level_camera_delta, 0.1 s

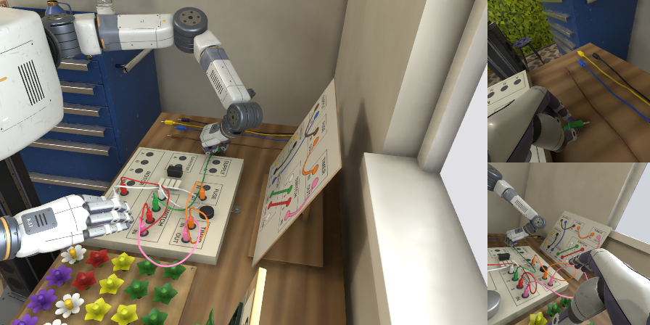R -251 474 449, 23 83 52, 83 -44 34, 96, tips 15 -12 123, 21 106 124, 4 106 125, -13 107 122, -28 104 102. L -63 640 933, 11 94 34, 95 0 -30, 0, tips 15 -36 124, 16 -56 126, 6 -44 70, -10 -40 62, -21 -39 56. Base. Camera 661, 1 60 80, 100 -2 0

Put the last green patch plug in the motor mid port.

R500500500t500500500i500500500r500500500 L499482497494500502500t504471486i506528485m500500497r500500497l500500499 B500500500
